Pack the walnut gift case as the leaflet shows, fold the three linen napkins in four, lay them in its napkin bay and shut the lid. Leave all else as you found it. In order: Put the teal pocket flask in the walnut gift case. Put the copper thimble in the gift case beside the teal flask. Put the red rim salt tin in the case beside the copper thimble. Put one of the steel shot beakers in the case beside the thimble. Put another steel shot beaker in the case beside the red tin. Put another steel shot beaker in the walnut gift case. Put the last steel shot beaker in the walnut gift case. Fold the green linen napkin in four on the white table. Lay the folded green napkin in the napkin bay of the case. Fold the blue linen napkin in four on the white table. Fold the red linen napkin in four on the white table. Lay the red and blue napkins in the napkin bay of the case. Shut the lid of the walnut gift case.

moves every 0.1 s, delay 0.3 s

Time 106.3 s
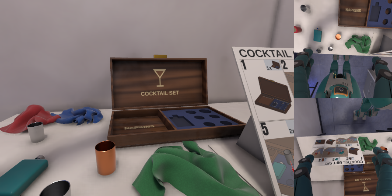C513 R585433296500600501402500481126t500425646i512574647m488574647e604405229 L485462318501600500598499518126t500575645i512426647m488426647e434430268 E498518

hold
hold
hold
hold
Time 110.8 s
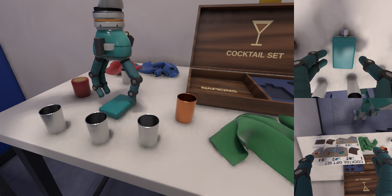C528 R610432246500600501404500529126t500425646i512574647m488574647e596404178 L483541328500600500589500454071t500545645i512457647m488457647e415468301 E517529

hold
L500501500
hold
hold
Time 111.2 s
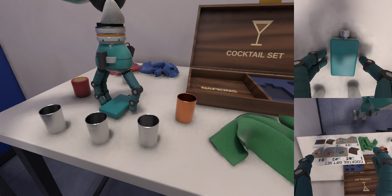C528 R610432246500600501404500529126t500425646i512574647m488574647e596404178 L483546328500600500589500454071t500545645i512457647m488457647e416470301 E517529

Lt500492500i500508500m500508500
Lt500488500i500512500m500512500
Lt500489500i500512500m500512500
Lt500496500i500502500m500502500
Lt500490498i500506499m500506499
Lt500483496i500511497m500511497
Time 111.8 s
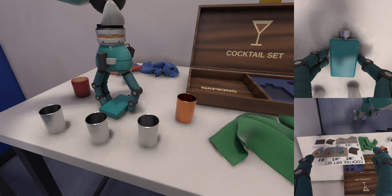C528 R610432246500600501404500529126t500425646i512574647m488574647e596404178 L483546328500600500589500454056t500537646i512464647m488464647e416470301 E517529

Li500512497m500512497
Lt500482496i500514497m500514497
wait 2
L500496500
L500492500
L500485500
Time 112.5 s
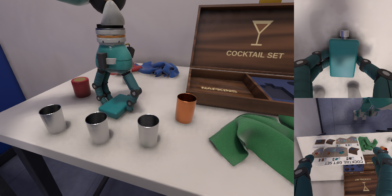C528 R610432246500600501404500529126t500425646i512574647m488574647e596404178 L483546328500600500589500454053t500535645i512465646m488465646e416470301 E517529

L500479500
L500470500500499500500
L500464500500497500500
L499461501500495500500
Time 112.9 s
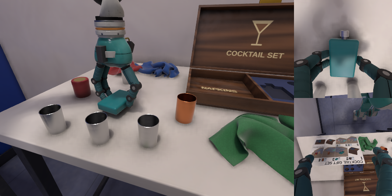C528 R610432246500600501404500529126t500425646i512574647m488574647e596404178 L483540328500600500589500454053t500535645i512465646m488465646e415467301 E517529

L499462501500494501500
L499467500500494501500
L499474500500495500500
L499483501500497500500
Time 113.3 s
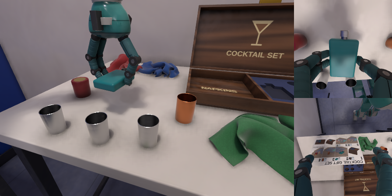C528 R610432246500600501404500529126t500425646i512574647m488574647e596404178 L483524329500600500592500460053t500535645i512465646m488465646e414459300 E517529

L500490501499498500500
L500495500e501494500
hold
L500500500
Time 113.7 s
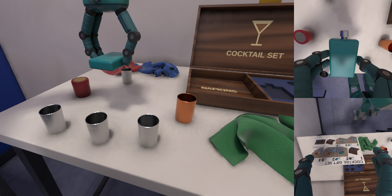C528 R610432246500600501404500529126t500425646i512574647m488574647e596404178 L483516329500600500594500465053t500535645i512465646m488465646e414456300 E517529

hold
hold
B501498500
B503494499
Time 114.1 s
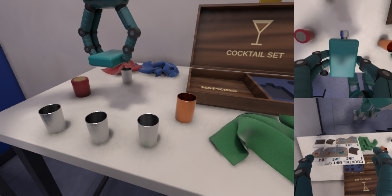C528 R609433249500600501404500528126t500425646i512574647m488574647e596405182 L480517330500600500594500467053t500535645i512465646m488465646e412455300 E517529

B506490498
B508485496
B510481495
B511477495
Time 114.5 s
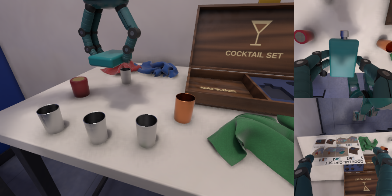C528 R610433249500600501404500528126t500425646i512574647m488574647e597405182 L482517331500600500594500467053t500535645i512465646m488465646e414456301 E517529

B513474494
B515472493
B516469492
B518466492
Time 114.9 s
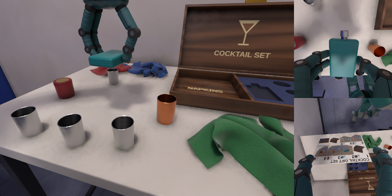C528 R612432247500600501405500530126t500425646i512574647m488574647e597404180 L485516331500600500593500464053t500535645i512465646m488465646e416455303 E517529

B519464492
B519463492
B519462491
B520462491
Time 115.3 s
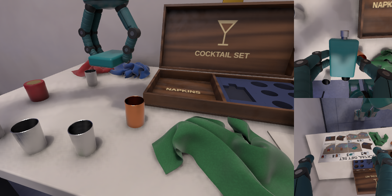C528 R608429246500600501405500531126t500425646i512574647m488574647e593401179 L482512331500600500593500464053t500535645i512465646m488465646e413451304 E517529

B520462491
B519463491
B519463491
B518465491
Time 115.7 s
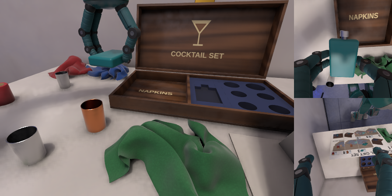C529 R612431246500600501405500531126t500425646i512574647m488574647e596403179 L486515331500600500593500464053t500535645i512465646m488465646e416454304 E517529

B517467492
B516469493
B515472494
B513476494
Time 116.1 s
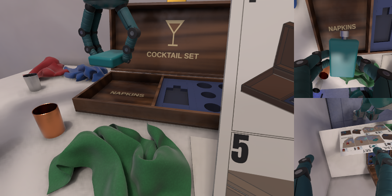C529 R611429247500600501405500531126t500425646i512574647m488574647e595401180 L485513332500600500593500464053t500535645i512465646m488465646e416452305 E517529

B511479495
B509483496
B507487497
B504491498
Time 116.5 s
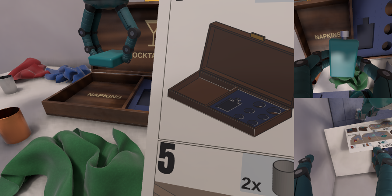C529 R612434245500600501404500529126t500425646i512574647m488574647e598406178 L484518328500600500594500466053t500535645i512465646m488465646e415456298 E517529

B502495499
hold
hold
hold
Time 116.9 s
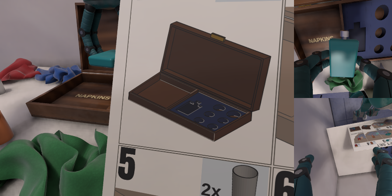C528 R609431246500600501404500530126t500425646i512574647m488574647e594403178 L482515329500600500594500465053t500535645i512465646m488465646e412454301 E517529

hold
hold
L503502500500499500500
L506505500500498500500
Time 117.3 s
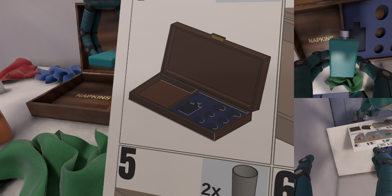C528 R608431246500600501404500530126t500425646i512574647m488574647e594403178 L481515329500600500594500465053t500535645i512465646m488465646e412454301 E517529

L511509500500496500500
L516513501500494500500
L521518501500493500500
L525522500501492500500
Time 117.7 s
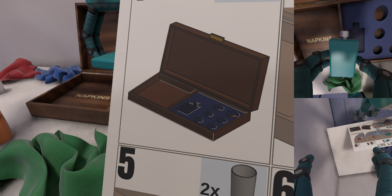C528 R608431246500600501404500530126t500425646i512574647m488574647e594403179 L484517329500600499595500468053t500535645i512465646m488465646e415455302 E517529

L523524500501492500500
L517525501501494500500
L510524500500497499500
L504521500
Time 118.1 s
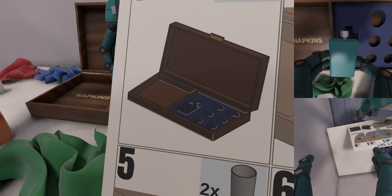C528 R608431246500600501404500530126t500425646i512574647m488574647e594403178 L494526330500600500598500479053t500535645i512465646m488465646e424460305 E517529

L501515500
L500509500
L500504500
hold
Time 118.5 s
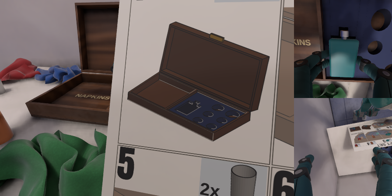C528 R608431246500600501404500530126t500425646i512574647m488574647e594403178 L496535330500600500598500482053t500535645i512465646m488465646e426465305 E517529

hold
L499501500
L499503499
L499505499
L499506500
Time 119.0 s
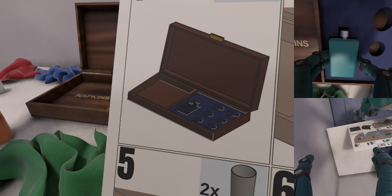C528 R608431246500600501404500530126t500425646i512574647m488574647e594403178 L496536330500600500598499482053t500535645i512465646m488465646e426466305 E517529

L499505500
L500504500
hold
hold
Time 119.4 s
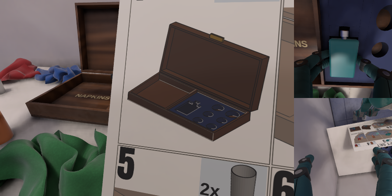C528 R608431246500600501404500530126t500425646i512574647m488574647e594403178 L496538330500600500598500482053t500535645i512466646m488466646e426466305 E517529

Lt500487497i500510499m500510499
L500504500500500500500t500495500i500503500m500503500
Lt500501500i500499500m500499500
Lt500502500i500498500m500498500
Lt500503500i500497500m500498500
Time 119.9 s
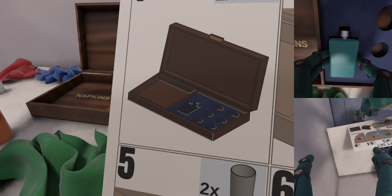C528 R608431246500600501404500530126t500425646i512574647m488574647e594403179 L496538330500600500598500482053t500536645i512465646m488465646e426467305 E517529

L499504500m500498500
hold
Lm500497500
Lt500502500
Li500497501m500497501
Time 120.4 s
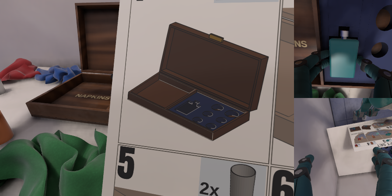C528 R608431246500600501404500530126t500425646i512574647m488574647e594403179 L496538330500600500598500482056t500538645i512464646m488464646e426467305 E517529

Li500496501
hold
Lm500497501
Lt500497501i500498501m500503501
L499503500t500495501i500499501m500504501
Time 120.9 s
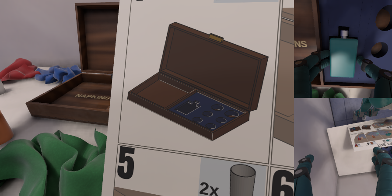C528 R608432247500600501404500529126t500425646i512574647m488574647e594404180 L495539330500600500598500482059t500539645i512463646m488463646e426468306 E517529

L499502500t500495500m500505500
L500502500t500495500m500505500
L500501500t500498500i500501500m500501500
Lt500495499i500504500m500503500
Lt500493498i500506499m500505499
hold
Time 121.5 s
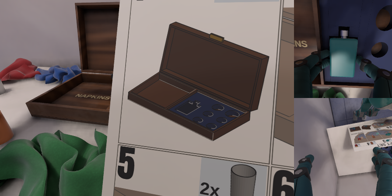C528 R608431246500600501404500530126t500425646i512574647m488574647e594403179 L496538330500600500598500482056t500536646i512463647m488464647e427466305 E517529

Lt500493499i500506499m500506499
hold
hold
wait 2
L501501501
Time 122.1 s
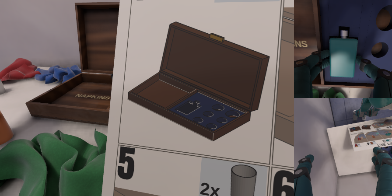C528 R608431246500600501404500530126t500425646i512574647m488574647e594403178 L496538330500600500598500482054t500535645i512464646m488464646e427466305 E517529

hold
L501501502
L501501503
hold
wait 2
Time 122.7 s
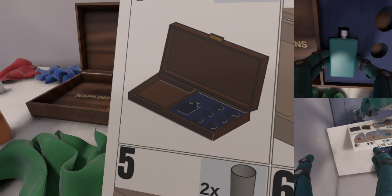C528 R608431246500600501404500530126t500425646i512574647m488574647e594403178 L496538330500600500598500482054t500535645i512464646m488464646e427467305 E517529

Lt500497500i500503500m500503500
Lt500499500i500501500m500501500
Lt500501500i500498500m500498500
Lt500503500i500497500m500497500
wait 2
Li500498500m500498500
hold
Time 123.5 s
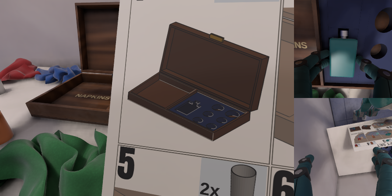C528 R608431246500600501404500530126t500425646i512574647m488574647e594403179 L497538331500600500598500482058t500538646i512462646m488463646e427467305 E517529

hold
L499498500t500501500i500498500m500498500
L499494500
L500488500
L500483500i500501500m500501500
L499478500
L498475499
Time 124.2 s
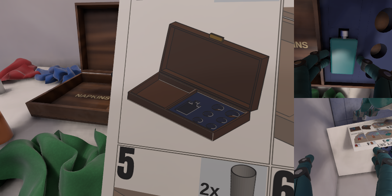C528 R608431246500600501404500530126t500425646i512574647m488574647e594403178 L496536331500600500598500482061t500539646i512460646m488461646e427465305 E517529

L497476498
L497480498
L498485499
L499491499
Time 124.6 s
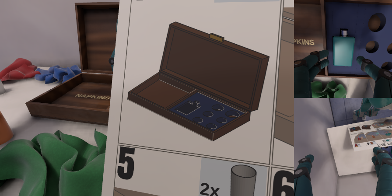C528 R608431246500600501404500530126t500425646i512574647m488574647e594403178 L496527330500600500598500482061t500539646i512461646m488461646e425460305 E517529

hold
hold
hold
L499500500500498500500
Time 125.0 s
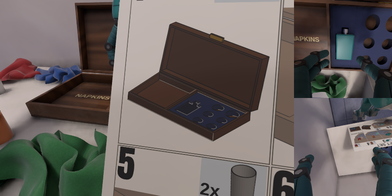C528 R608431246500600501404500530126t500425646i512574647m488574647e594403178 L495521330500600500598500482061t500539646i512461646m488461646e424458305 E517529

L497499499500496500500
L494499497500494500500
L491499496500491500500
L487499495500487500500
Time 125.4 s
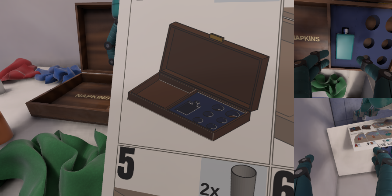C528 R608431246500600501404500530126t500425646i512574647m488574647e594403178 L494521329500600500599500485061t500539646i512461646m488461646e424458304 E517529

L484498493500485500500e484493495
L482498492500483500500
L482498492500481500500
L481499491499481500500
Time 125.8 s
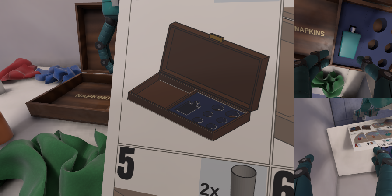C528 R608431246500600501404500530126t500425646i512574647m488574647e594403178 L489520327500600500600500502061t500539646i512461646m488461646e418456303 E517529

L481498491499481500500
L481497492500481500500
L481497492500481500500
L482498492500481501500
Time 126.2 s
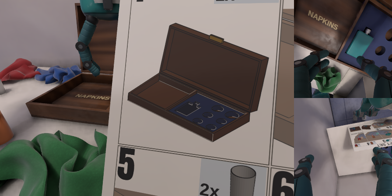C529 R608432247500600501405500530126t500425646i512574647m488574647e593403179 L481520325501600500595499530061t500539646i512461646m488461646e410455302 E517529

L482498491499481501500
L481498491499481500500
L481497492500481500500
L481497492500481500500
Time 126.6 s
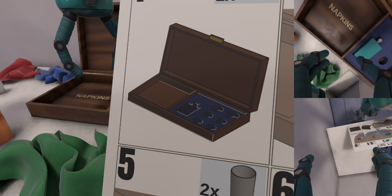C529 R608432247500600501405500530126t500425646i512574647m488574647e593403179 L473519321500600500583500556061t500539646i512461646m488461646e402453298 E517529

L481498492500481500500
L481498491500481500500
L482498491500481500500e486493488
L482497492499481500500e485492487
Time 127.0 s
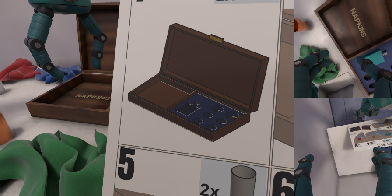C529 R608432247500600501405500530126t500425646i512574647m488574647e593403179 L464518318500600500563499577061t500539646i512461646m488461646e394451293 E517529

L481497492499481500500
L481498492500481501500
L481498492500481501500
L481498492500481500500
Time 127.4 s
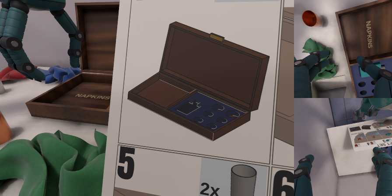C528 R608431246500600501404500530126t500425646i512574647m488574647e594403179 L457516313501600500538500592061t500539646i512461646m488461646e387448286 E517529

L481497491500481500500
L482497491500481500500
L482498492499481500500
L481498492499481500500
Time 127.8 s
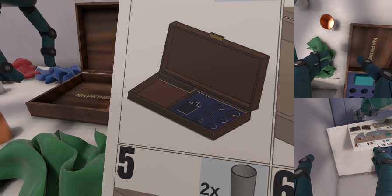C528 R608431246500600501404500530126t500425646i512574647m488574647e594403178 L448515309500600500510499599061t500539646i512461646m488461646e380447279 E517529

L481497492500481500500
L481497492500482500500
L481498491500481500500
L482498491500481501500
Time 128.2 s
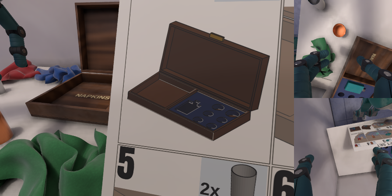C528 R608431246500600501404500530126t500425646i512574647m488574647e594403178 L440514306501600500481500598061t500539646i512461646m488461646e374445271 E517529

L482500492500482501500
L484511493500483500500
L486522494500486500500
L491526496499492500500
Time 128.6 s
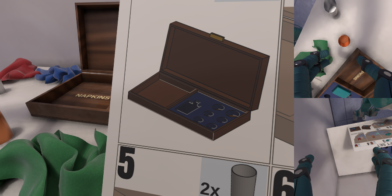C528 R608431246500600501404500530126t500425646i512574647m488574647e594403179 L432513302500600500455500589061t500539646i512461646m488461646e370444262 E517529

L497524498
L500517500500499500500
L500510500
L500505500
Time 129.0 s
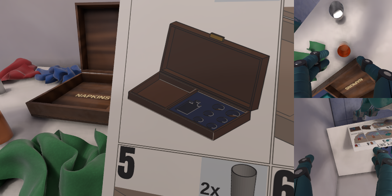C528 R608431246500600501404500530126t500425646i512574647m488574647e594403179 L428523300500600499443501582061t500539646i512461646m488461646e368445260 E517529

hold
hold
hold
L499502501
